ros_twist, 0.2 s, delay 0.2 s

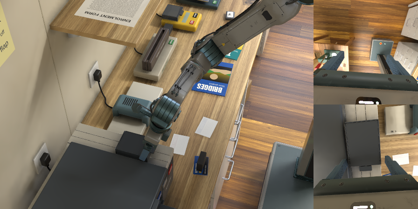R 525 -625 231, 0 -31 -95, -100 0 0, 98. L 450 378 581, 0 0 -100, 0 -100 0, 110. Camera 1429 -251 1493, -63 -24 -74, -33 94 -2

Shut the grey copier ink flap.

right_twist: {linear: {x: -0.158, y: 0.164, z: 0.043}, angular: {x: 0.00, y: 0.00, z: 0.00}}
right_gripper: {position: 0.098}
left_twist: {linear: {x: 0.000, y: 0.000, z: 0.000}, angular: {x: 0.00, y: 0.00, z: 0.00}}
left_gripper: {position: 0.110}
